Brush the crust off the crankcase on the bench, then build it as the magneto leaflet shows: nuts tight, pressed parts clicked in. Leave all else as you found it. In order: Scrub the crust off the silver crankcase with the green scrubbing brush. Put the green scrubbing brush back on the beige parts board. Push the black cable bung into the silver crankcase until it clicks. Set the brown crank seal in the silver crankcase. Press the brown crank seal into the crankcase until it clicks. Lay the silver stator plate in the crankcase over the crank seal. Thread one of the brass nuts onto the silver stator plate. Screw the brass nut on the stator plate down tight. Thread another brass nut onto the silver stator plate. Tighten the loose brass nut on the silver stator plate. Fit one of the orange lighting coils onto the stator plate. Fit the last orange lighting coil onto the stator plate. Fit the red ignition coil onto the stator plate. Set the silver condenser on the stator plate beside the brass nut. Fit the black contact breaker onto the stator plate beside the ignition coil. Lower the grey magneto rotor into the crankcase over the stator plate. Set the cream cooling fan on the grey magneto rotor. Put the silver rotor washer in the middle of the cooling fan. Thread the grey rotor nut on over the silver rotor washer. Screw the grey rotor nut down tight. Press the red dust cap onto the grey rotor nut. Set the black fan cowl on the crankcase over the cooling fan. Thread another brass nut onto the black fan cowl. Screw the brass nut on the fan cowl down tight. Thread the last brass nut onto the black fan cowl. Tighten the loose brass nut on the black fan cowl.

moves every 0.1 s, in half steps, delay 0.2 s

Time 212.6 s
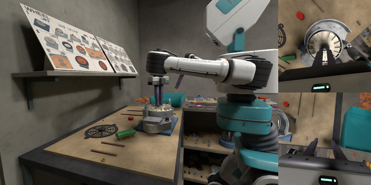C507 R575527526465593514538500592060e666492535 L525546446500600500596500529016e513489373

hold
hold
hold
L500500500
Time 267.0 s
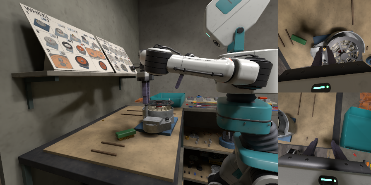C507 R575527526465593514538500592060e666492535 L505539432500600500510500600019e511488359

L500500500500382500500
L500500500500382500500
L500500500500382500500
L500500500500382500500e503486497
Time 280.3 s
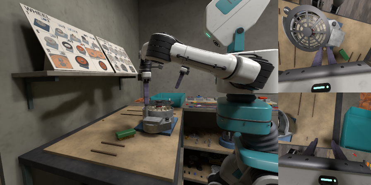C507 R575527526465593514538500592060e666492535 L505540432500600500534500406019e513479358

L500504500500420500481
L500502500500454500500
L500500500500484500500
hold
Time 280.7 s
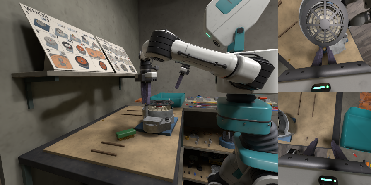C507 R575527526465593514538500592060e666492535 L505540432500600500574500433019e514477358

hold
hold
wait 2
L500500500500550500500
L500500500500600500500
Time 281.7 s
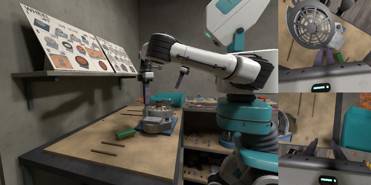C507 R575527526465593514538500592060e666492535 L505540432500600500502500400012e513480358

L500500500500618500500
L500500500500616500500
L500500500500616500500
L500500500500618500500e498506499
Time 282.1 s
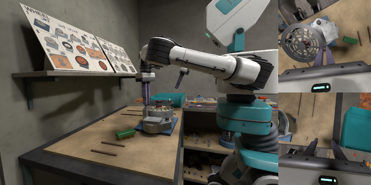C507 R575527526465593514538500592060e666492535 L505540432500600500423500436012e512483358

L500500500500618500500
L500500500501618498500
L500500500501618498500
L500500500500618500500
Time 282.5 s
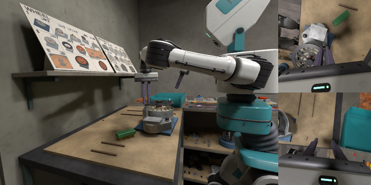C507 R575527526465593514538500592060e666492535 L505540432500600500405500531012e512485358

L500500500500618500500
L500500500500618500500
L500500500500618500500e499504502
L500500500500618500500
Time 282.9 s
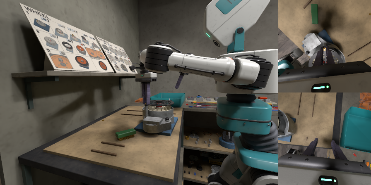C507 R575527526465593514538500592060e666492535 L505540432500600500465500594012e511488359

L500500500499618502500
L500500500499618502500
L500500500500618500500
L500500500500614500500
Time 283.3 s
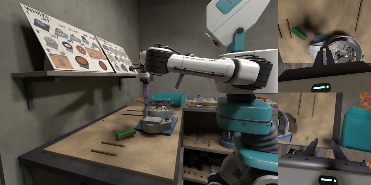C507 R575527526465593514538500592060e666492535 L505541432500600500542500591012e511489359

L500500500500600500500e500500500
L500500500500580500510
L500500500500546500507
L500500500500516500500
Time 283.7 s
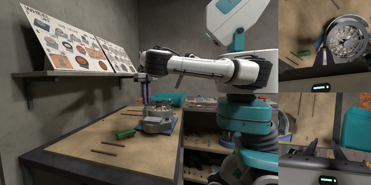C507 R575527526465593514538500592060e666492535 L505541432500600500594500534012e511490359

hold
hold
hold
L500500500500492500500
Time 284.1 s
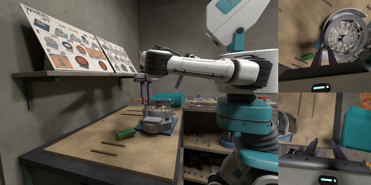C507 R575527526465593514538500592060e666492535 L505541432500600500595500531019e511490359

L500498500500450500500
L500498500500406500500
L500498500500386500500
L500498500500382500500
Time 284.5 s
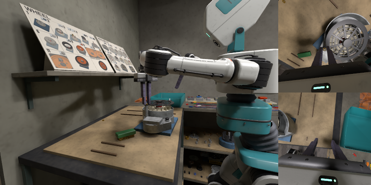C507 R575527526465593514538500592060e666492535 L505540432500600500570500571019e511490359

L500498500500382500500e503486499
L500500500500382500500
L500500500500382500500
L500500500501382498500
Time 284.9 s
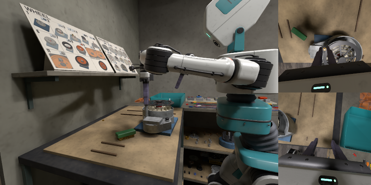C507 R575527526465593514538500592060e666492535 L505540432500600500499500600019e511488359

L499498502500382500500
L500500500500382500500
L502500501502384501500e503486493
L500500500500382500500
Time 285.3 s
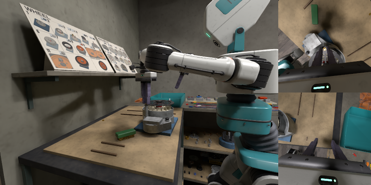C507 R575527526465593514538500592060e666492535 L505540432500600500414500552019e511486359

L500500500500382500500
L500500500500382500500
L500500500500382500500
L500500500502382501500
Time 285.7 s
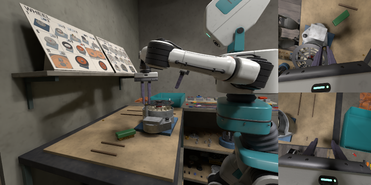C507 R575527526465593514538500592060e666492535 L505540432500600500403500476019e512484358

L500500500502384501500e504484495
L500500500500382500500
L500500500500382500500
L500500500500382500500
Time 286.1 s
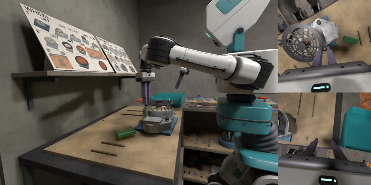C507 R575527526465593514538500592060e666492535 L505540432500600500458500409019e513481358

L500500500500382500500
L500500500500386500500e506482500
L500502500500400500500
L500504500500420500481
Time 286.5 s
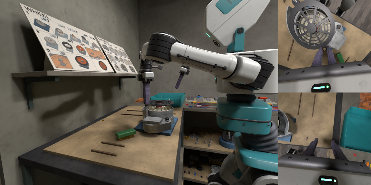C507 R575527526465593514538500592060e666492535 L505540432499600500552500415019e513478358

L500504500500454500500
L500500500500484500500
hold
hold
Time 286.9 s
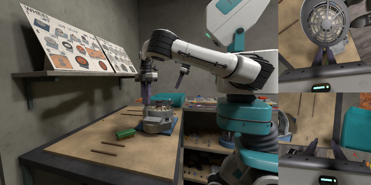C507 R575527526465593514538500592060e666492535 L505541432500600500575500434019e514477358

hold
L500500500500508500500
L500500500500548500500
L500500500500592500500
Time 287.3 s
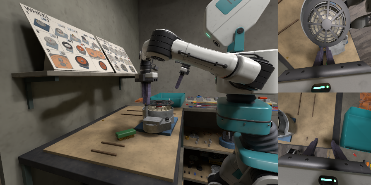C507 R575527526465593514538500592060e666492535 L505541432500600500570500428012e514477358

L500500500500610500500
L500500500500612500500
L500500500500612500500
L499500502500612500500e498506499
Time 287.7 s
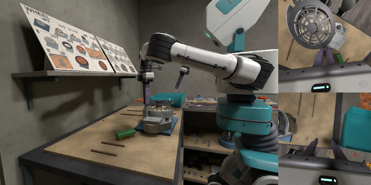C507 R575527526465593514538500592060e666492535 L505541432500600500505500400012e513480358

L499500502500612500500
L499500502500612500500
L499500502500614500500
L499500502500614500500
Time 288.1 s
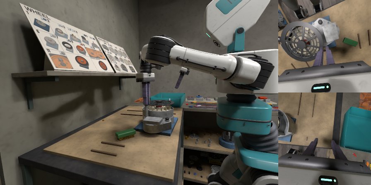C507 R575527526465593514538500592060e666492535 L505541432500600500428500430012e512482358

L499500502500612500500
L499500502500612500500
L499500502500612500500e499504502
L501500503500612500500
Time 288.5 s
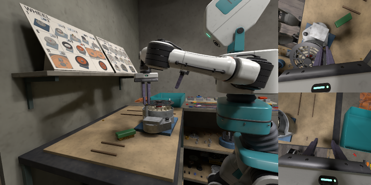C507 R575527526465593514538500592060e666492535 L505541432500600500400500509012e511485358

L501500503500614500500
L501500503500614500500
L502500501500612500500
L502500501500610500500
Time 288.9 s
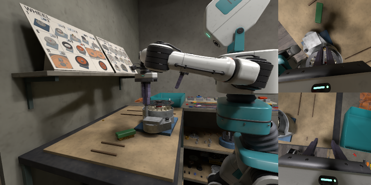C507 R575527526465593514538500592060e666492535 L505541432500600500451500587012e511487359

L502500501500598500500
L502500501500584500500e499500502
L502500501500572500500
L502500501498564499500
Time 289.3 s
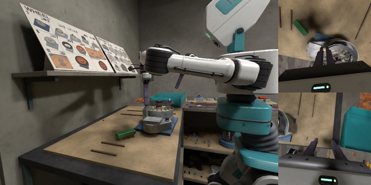C507 R575527526465593514538500592060e666492535 L505541432500600500519500598012e511489359

L502500501498556499500
L502500501500548500500
L500500500500544500500
L500500500501538498500
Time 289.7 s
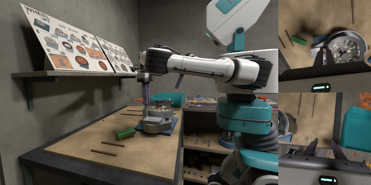C507 R575527526465593514538500592060e666492535 L505541432500600500555500584013e511489359

L499500502500524500500
hold
hold
L500500500500500500510
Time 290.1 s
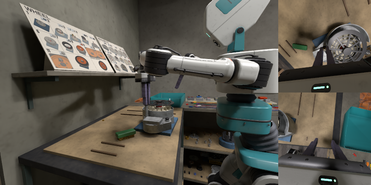C507 R575527526465593514538500592060e666492535 L505541432500600500566500575013e511490359

L500500500500500500504
hold
hold
hold
hold
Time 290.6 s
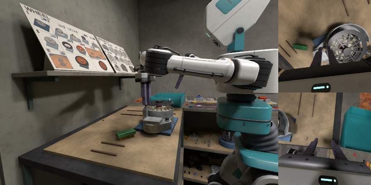C507 R575527526465593514538500592060e666492535 L505541432500600500566500575017e511490359

L500498500
L499484502
L494470504500498500500
L477474510503486503500
L457488522506468507500
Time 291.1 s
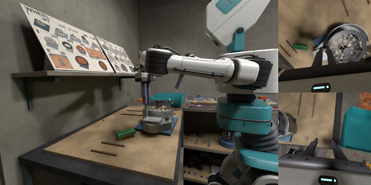C507 R575527526465593514538500592060e666492535 L504538432500600500566500575017e511488360

L437512531512442509500
L424530537517422511500
L424538537521414512500
L428534537524410511506
